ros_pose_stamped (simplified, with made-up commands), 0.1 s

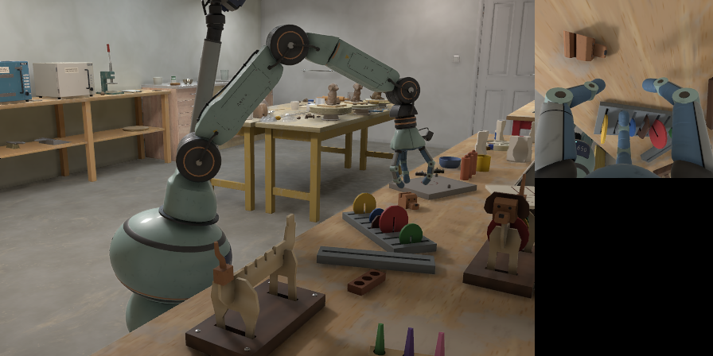R 546 94 104, 13 -9 -99, 11 -99 11, 61, tips 0 -39 147, 33 19 147, -33 20 147. Base. Camera 254 -1340 452, -8 97 -23, 100 8 0
pose: {position: {x: 0.5464, y: 0.0940, z: 0.1040}, orientation: {x: 0.995, y: 0.059, z: 0.064, w: 0.049}}
gripper: {position: 0.0611}
thumb: {thumb_x: 0.0000, thumb_y: -0.0385, thumb_z: 0.1465}
index: {index_x: 0.0334, index_y: 0.0192, index_z: 0.1465}
middle: {middle_x: -0.0333, middle_y: 0.0196, middle_z: 0.1466}
base: {forward: 0.0000, left: 0.0000, turn_left: 0.000}

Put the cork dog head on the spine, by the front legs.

pose: {position: {x: 0.5534, y: 0.1409, z: 0.0959}, orientation: {x: 0.996, y: 0.076, z: 0.031, w: 0.019}}
gripper: {position: 0.0612}
thumb: {thumb_x: 0.0000, thumb_y: -0.0386, thumb_z: 0.1465}
index: {index_x: 0.0335, index_y: 0.0191, index_z: 0.1465}
middle: {middle_x: -0.0333, middle_y: 0.0197, middle_z: 0.1465}
base: {forward: 0.0000, left: 0.0002, turn_left: 0.000}
